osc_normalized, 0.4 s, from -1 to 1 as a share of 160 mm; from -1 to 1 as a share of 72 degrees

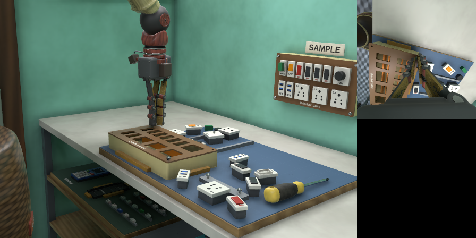R 519 311 84, 1 1 -100, 75 66 1, 8. Camera 304 -818 380, 24 94 -25, 97 -24 2

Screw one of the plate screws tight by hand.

[-0.034, -0.006, -0.001, 0.009, 0.000, -0.704, 0.78]
